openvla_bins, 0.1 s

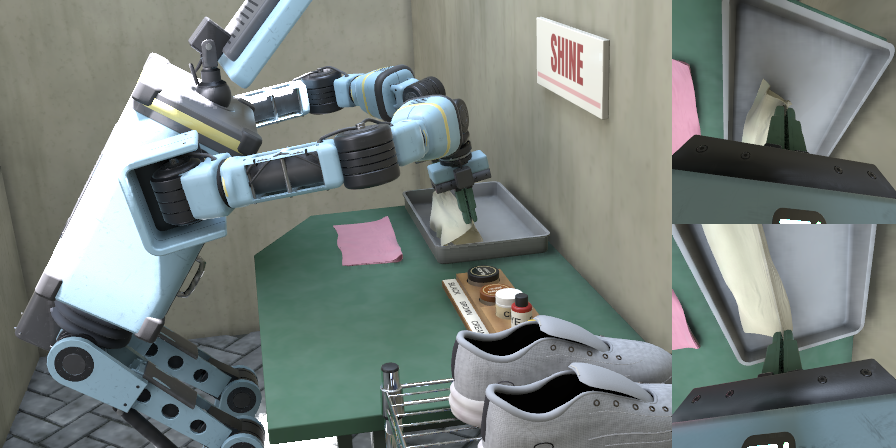R 266 -16 1850, 27 90 35, 96 -29 3, 2. L 242 -86 2058, 26 91 33, 96 -28 3, 2. Base. Camera 694, -8 -94 -33

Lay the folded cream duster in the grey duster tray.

139 134 131 128 129 127 1 139 134 131 129 128 127 1 128 128 128
